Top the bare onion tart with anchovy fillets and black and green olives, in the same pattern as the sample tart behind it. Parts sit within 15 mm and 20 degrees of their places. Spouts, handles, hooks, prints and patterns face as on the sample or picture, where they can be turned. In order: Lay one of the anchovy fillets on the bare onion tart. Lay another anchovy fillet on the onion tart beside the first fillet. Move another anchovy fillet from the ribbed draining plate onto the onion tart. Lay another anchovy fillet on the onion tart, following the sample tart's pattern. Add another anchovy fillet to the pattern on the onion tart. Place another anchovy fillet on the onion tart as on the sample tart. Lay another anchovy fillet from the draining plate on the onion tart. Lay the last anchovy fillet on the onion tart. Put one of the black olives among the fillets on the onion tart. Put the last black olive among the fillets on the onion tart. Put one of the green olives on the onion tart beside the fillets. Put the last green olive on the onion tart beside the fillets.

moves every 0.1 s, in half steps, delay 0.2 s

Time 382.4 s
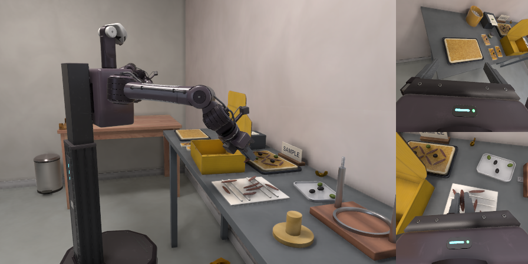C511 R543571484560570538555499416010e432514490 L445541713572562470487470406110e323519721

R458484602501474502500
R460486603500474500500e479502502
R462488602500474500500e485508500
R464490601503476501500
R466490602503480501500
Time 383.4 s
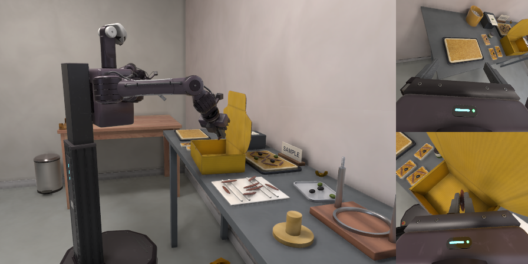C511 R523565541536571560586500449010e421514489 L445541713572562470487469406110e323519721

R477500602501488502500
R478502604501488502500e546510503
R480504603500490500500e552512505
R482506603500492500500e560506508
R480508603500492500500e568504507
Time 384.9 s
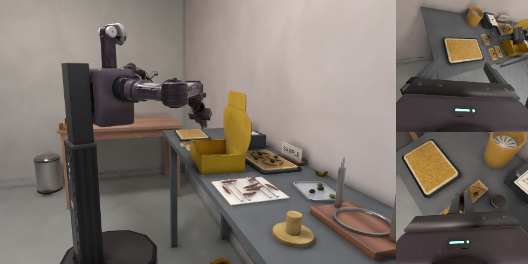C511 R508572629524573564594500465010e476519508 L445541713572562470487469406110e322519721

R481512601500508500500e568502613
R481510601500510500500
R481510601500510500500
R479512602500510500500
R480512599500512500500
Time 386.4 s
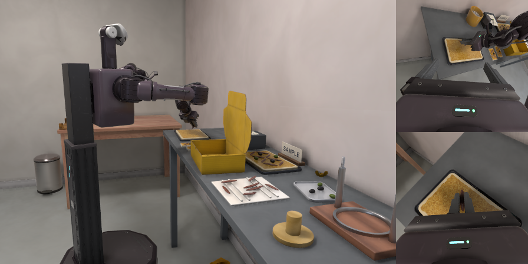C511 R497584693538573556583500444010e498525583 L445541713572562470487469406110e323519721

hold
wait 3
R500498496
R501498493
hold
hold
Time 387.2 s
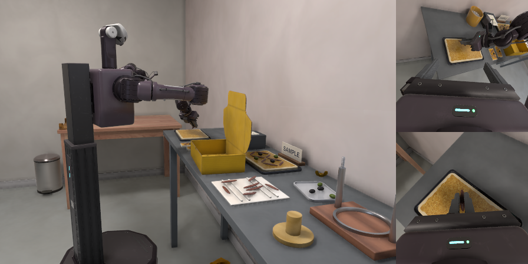C511 R497585693538574556583500444010e498525583 L445541713572562470487469406110e323519721

hold
R499510498
R501522497
R500528496
R498524496
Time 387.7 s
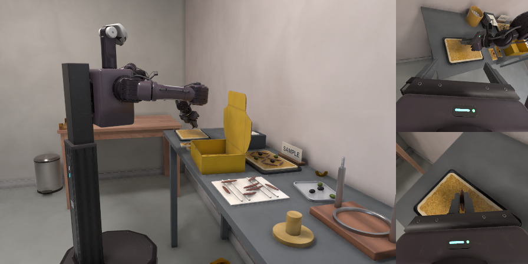C511 R497586692538574556583500444010e498526583 L445541713572562470487469406110e323519721

R499516498
R499510498500500500511
hold
hold
hold
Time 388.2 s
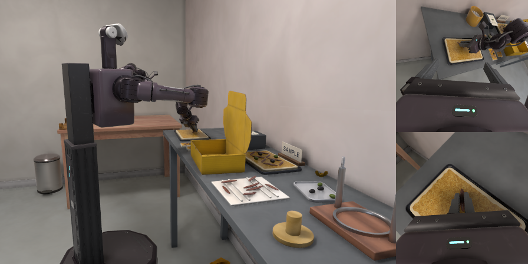C511 R497592692538574556583500444010e498528583 L445541713572562470487469406110e323519721

hold
hold
hold
hold
R498484496e500486504
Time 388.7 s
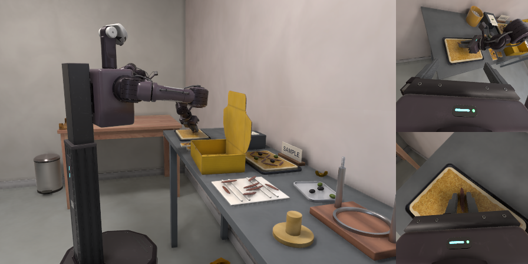C511 R497592692538574556583500444021e498528583 L445541713572562470487469406110e323519721

R500468494
R504452479500498500500
R511444459500494500500
R518448432500488500500
R523458408500486500500
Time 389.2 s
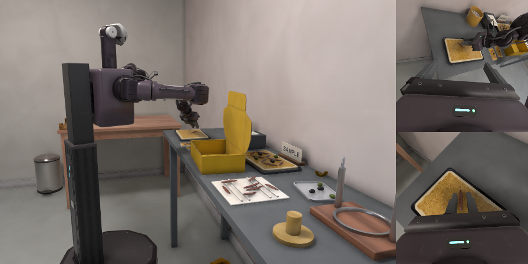C511 R498584690537574557584500445021e499525581 L445541714572562470487469406110e322519721

R525466397500484500500
R524472395500484500500
R519476395500484500500
R513476395500484500500
R510476392500486500500
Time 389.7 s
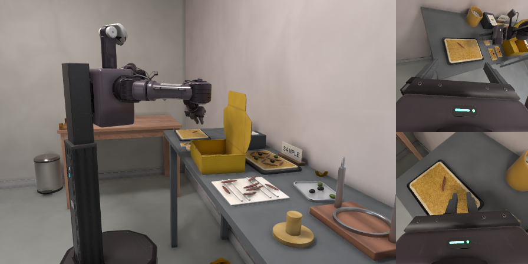C511 R504574664529574561590500457021e500520551 L445541713572562470487469406110e323519721

R508476393500486500500
R505478392498488501500
R503478391499490503500
R501478392501490502500
R500480390500490500500
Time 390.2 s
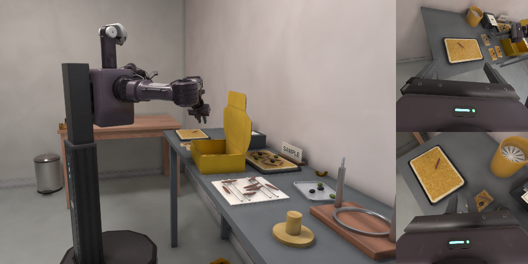C511 R507567634521574564595500469021e485519518 L445541713572562470487469406110e323519721

R498482390498492501500
R498482390500492500500e404508446
R500484390500494500500
R500486390500496500500
R500488390498496501500
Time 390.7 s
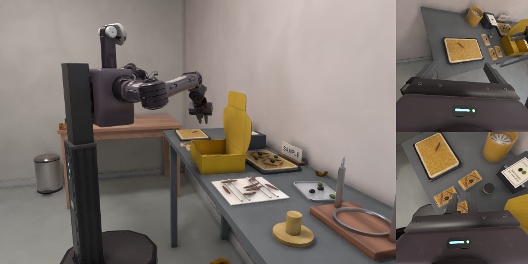C511 R507562604516573566597500478021e458519496 L445541713572562470487469406110e323519721

R502490389
R504492390e437500489
R506494389e447496492
R510498388500502500500e455490495
R514500388500504500500e467484498 Le499504503
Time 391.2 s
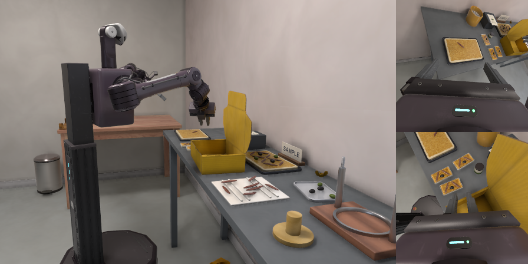C511 R507559573514574566598499480021e434520490 L445541713572562470487469406110e323519721

R518504391499506503500
R521506394498508501500e484458502
R528510393498510501500e492454501
R533512396500512500500
R539516400500512500500
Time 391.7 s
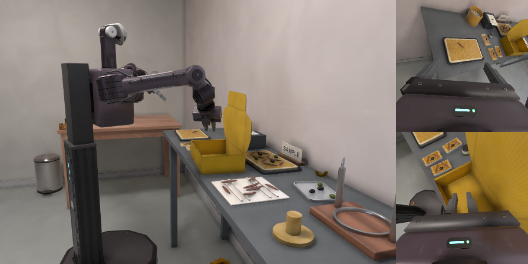C511 R512560542517574565597500475021e425513489 L445541713572562470487469406110e323519721

R544520402498514501500
R552524405498516501500
R555526408499518498500e547498504
R559528413499520498500e554508506
R563532418500520500500e567510509
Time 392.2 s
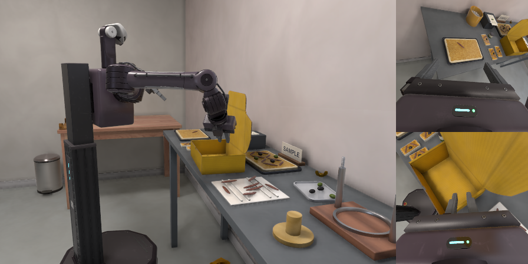C511 R525566515525574563592501462021e432506491 L445541713572562470487469406110e323520721

R568536422500520500500e575514514
R565542428498520501500
R551546446497516499500
R533544465499510498500
R517534482499506498500
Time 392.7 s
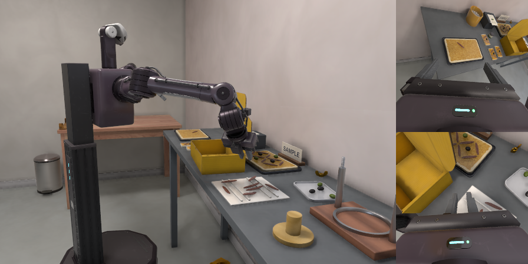C511 R543576493536574557584501446021e451509494 L445541713572562470487469406110e323520721

R504524494
R500512500
R499504503
hold
hold
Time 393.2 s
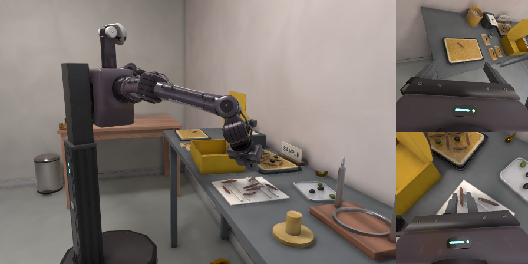C511 R547584489539574555582500443021e456513496 L445541713572562470487469406110e323520721

hold
hold
hold
R495498504
hold
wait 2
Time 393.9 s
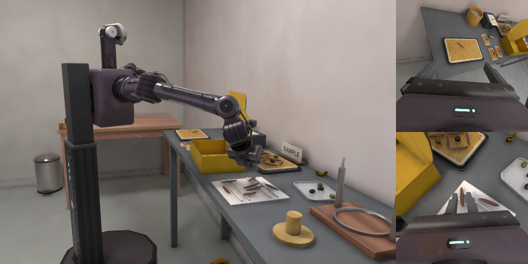C511 R546584490539574555582500443021e456513496 L445541713572562470487469406110e323520721

R503512512
R507526521500502500500
R506532519
R502532510
R498524505500500500500
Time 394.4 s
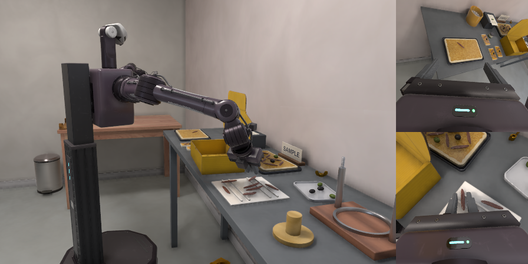C511 R548588492539574555582500442021e455515495 L445541713572562470487469406110e323520721

R498512501
hold
hold
R496498500500500500488
hold
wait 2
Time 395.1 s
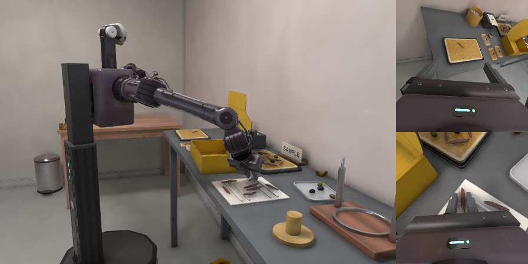C511 R548593493539574555582500442021e456517495 L445541713572562470487469406110e323520721

hold
hold
hold
hold
R498484501
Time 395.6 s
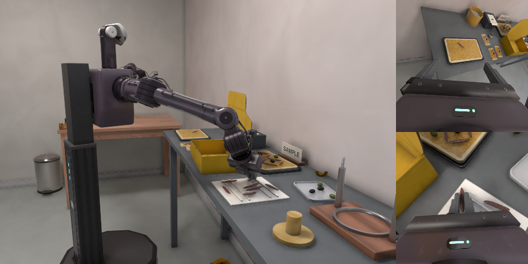C511 R548593493539574555582500442010e456517495 L445541713572562470487469406110e323520721

R498468501
R496446502
R494426502e496480500
R486408508500498500500e491474499
R476400516500496500500e474458495
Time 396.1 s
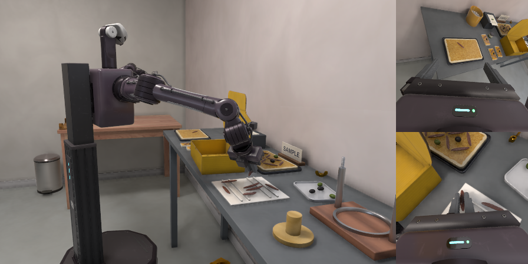C511 R548584493539574555582500442010e455514495 L445541713572562470487469406110e323520721

R456410529500490500500
R434428544500486500500
R419458555502484499500
R410486561502482499500
R408502566501480502500
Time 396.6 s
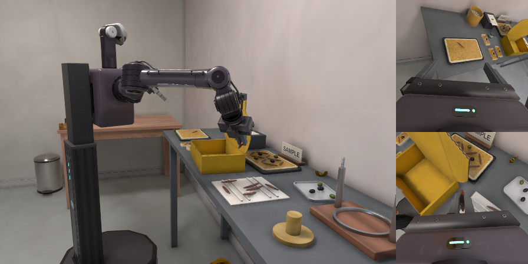C511 R536562501535574557586499449010e444504493 L445541713572562470487469406110e323520721

R410508570501480502500
R414510574502478499500e436514498
R417510577502476499500e445520499
R421510582501474502500
R427512586501474502500
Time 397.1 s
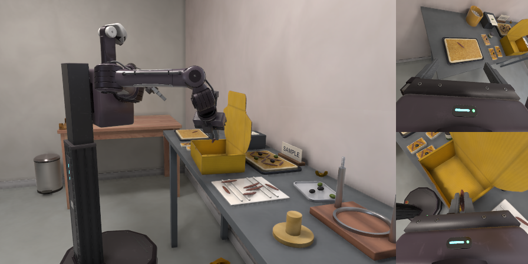C511 R512563520523574563594499466010e422505490 L445541713572562470487469406110e323520721

R434512592503474501500
R437512595502472499500e488516503
R445510596500470500500e505518496 Le497496497
R452510600501470502500e524518495
R460510603500470500500
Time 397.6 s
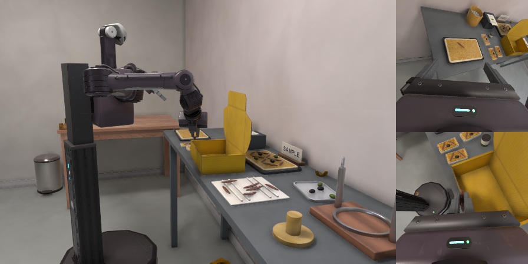C511 R494566545506575566600500491010e413509491 L445541713572562470487469406110e323520721

R465512603500470500500
R473510602502470499500
R478510604502470499500e589516500
R485510606500472500500e609520507 Le497494499
R490510606500472500500e622516519
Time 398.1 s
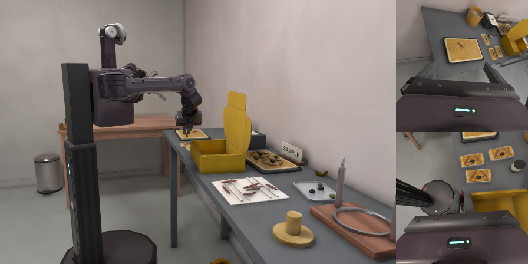C511 R485569574487575565598500520010e425512489 L445541713572562470487469406110e323520721

R494510606502472499500e628514532
R498510605500474500500
R504510604500474500500
R507510605502474499500
R508510605502476499500
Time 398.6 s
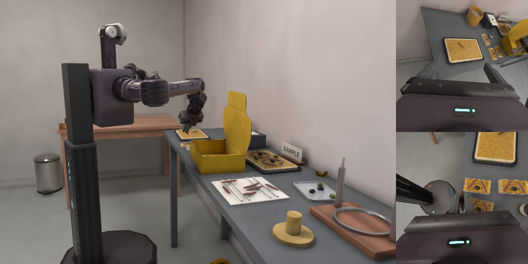C511 R483572604470575559589500546010e459517497 L445541713572562470487469406110e323520721

R510508604500476500500
R512508603500478500500
R515508604501478497500e572504617
R518510603501480497500e563496621
R520508602500482500500e548496627
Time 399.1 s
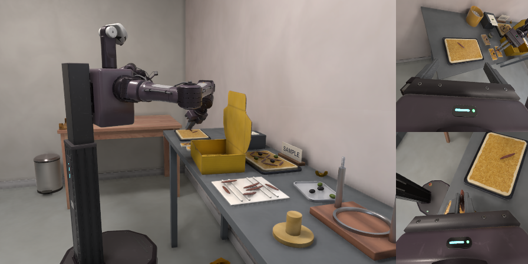C511 R487576633456575550576501565010e489522524 L445541713572562470487469406110e323519721

R520508600500482500500e534496631
R522510601501482497500e521488634
R522514601501484497500
R523516597500486500500
R519528579500488500500
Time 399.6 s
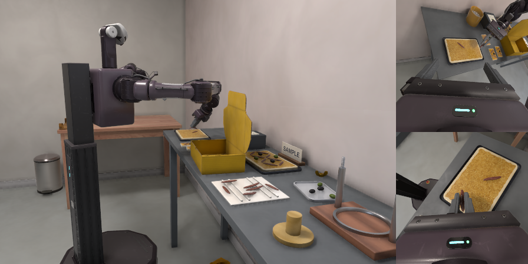C511 R493579662448575541563500578010e501520559 L445541713572562470487469406110e323519721

R515540557501492497500
R508540529502496499500
R504536509
R502526499
R498516496500500500511
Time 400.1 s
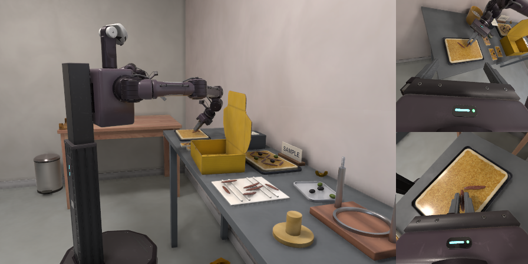C511 R497588679445575536555501583010e497519588 L445541714572562470487469406110e323519721

R498506496
hold
hold
hold
hold
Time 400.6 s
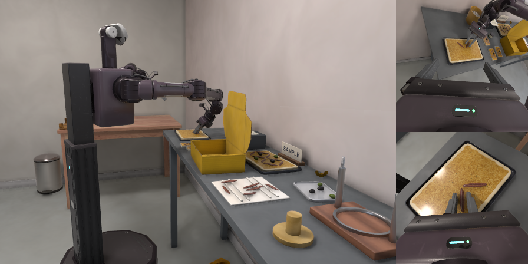C511 R497591680445575536555501583021e496521590 L445541713572562470487469406110e323519721

hold
hold
R500500494
hold
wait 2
R497484497
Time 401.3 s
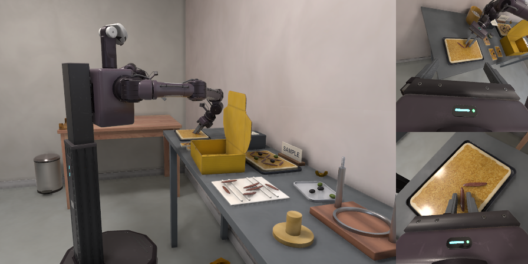C511 R497592679445575536555501583021e497521589 L445541713572562470487469406110e323519721

R497468493
R497452477502506499500
R494444459500512500500
R492446432500518500500
R491454411500524500500
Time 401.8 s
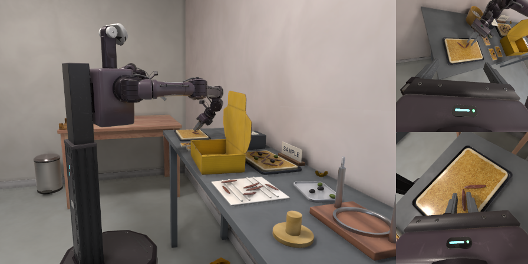C511 R497585678446575538557500582021e498519584 L445541714572562470487469406110e323519721

R491464400501528502500
R490470396501530502500e486506361
R492476395501530502500
R496478396501528502500
R500478396500528500500
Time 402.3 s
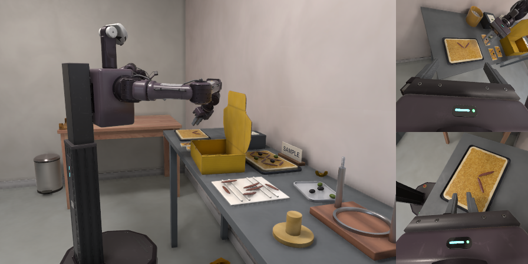C511 R495574654456575550575500566021e499520548 L445541713572562470487469406110e323519721

R504480394500528500500
R506482394501528502500
R509482395501528502500
R512484393500528500500
R517486394500530500500
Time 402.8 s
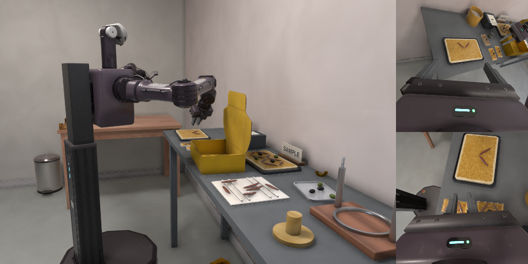C511 R496568625472574561591500542021e482520515 L445541713572562470487469406110e323520721

R519488395501530502500
R519490395501528502500e406494455
R521492394500526500500e411500463
R524492395500528500500e415498472
R526494394500528500500e422496478
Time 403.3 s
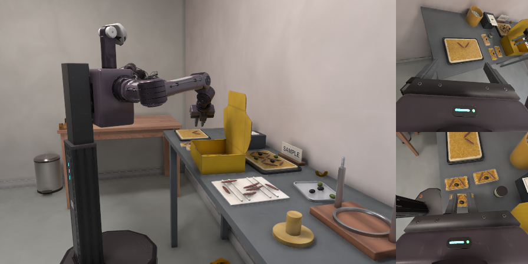C511 R501565595490574567599500515021e454517495 L445541713572562470487469406110e323520721

R528496393500526500500e434496486
R528498395500526500500e444494495
R531500396500526500500e453492496
R531500396500526500500e460494497 Le500498500
R531502396500526500500e468494496
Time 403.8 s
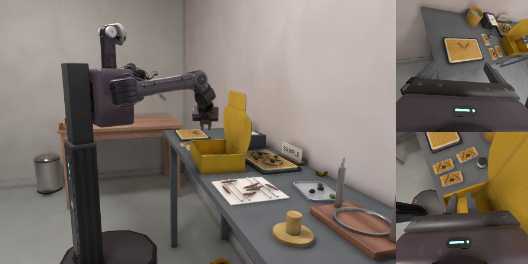C511 R509563566508573568599500489021e433516490 L445541713572562470487469406110e323520721

R531504396500526500500e475490497
R533506396500526500500e484492498
R533508396499526498500e489494500
R531508396500526500500e499492503
R531510396500526500500e502492499
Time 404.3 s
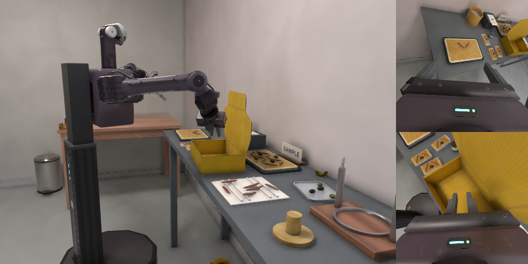C511 R518564537524573564593500464021e425514489 L445541713572562470487469406110e323519721

R529512397499524498500e510494503
R529514397499524498500e513494501
R529514397500524500500e522496500
R526516396500524500500e526500500
R526518396500524500500
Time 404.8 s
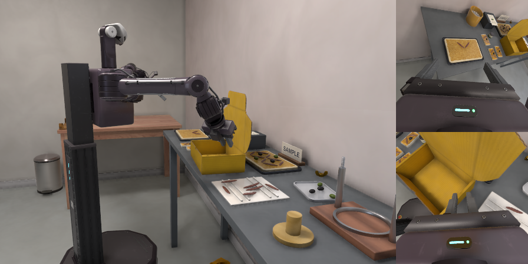C511 R527568508539572557582500443021e426512489 L445541713572562470487469406110e322519721

R525518397499524498500
R523520398499524498500
R521526398499522498500
R518530402500522500500
R516534422500518500500
